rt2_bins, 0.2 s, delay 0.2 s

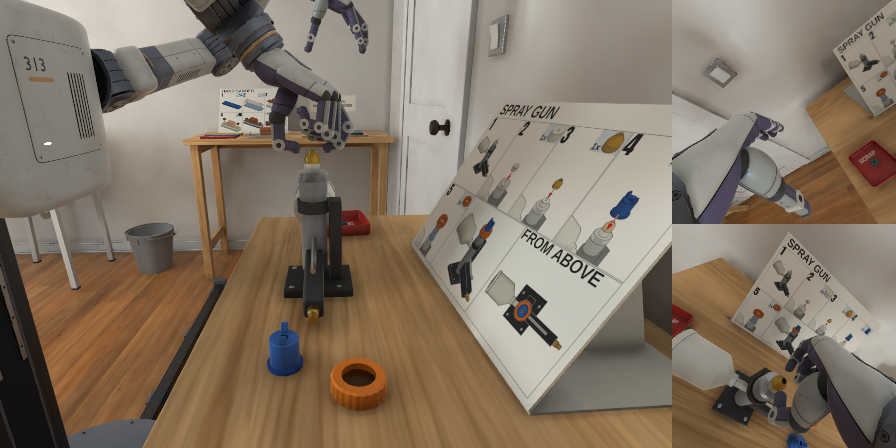R 489 -60 197, 0 0 -100, 100 0 0, 18, tips 17 24 106, 17 70 107, 6 44 74, -10 40 63, -21 39 57. L 537 321 378, 0 0 -100, -100 0 0, 96, tips 15 12 123, 21 -106 124, 4 -106 125, -13 -107 122, -28 -104 102. Camera 505 -605 276, 3 95 -31, 100 -3 -1

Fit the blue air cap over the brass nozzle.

0 128 128 128 128 128 128 209 128 128 128 127 128 129 128 128 128 128 128 129 128 128 129 128 128 128 128 128 128 0 128 128 128 128 128 128 128 128 128 128 128 128 128 128 128
